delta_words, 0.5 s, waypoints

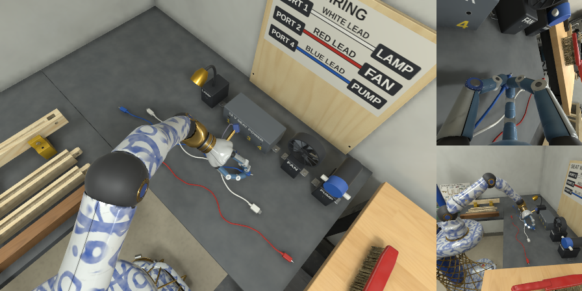R 118 773 296, 76 58 -29, -5 -40 -91, 4, tips 0 -12 145, 3 2 140, -11 9 145. Base. Camera 826, 4 90 44, 100 -4 0

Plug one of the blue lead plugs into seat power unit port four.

R right 2 up 24 away 17 tipaway 1 ccw 28 tipright 4 open 5t500520487i487493490m523477477
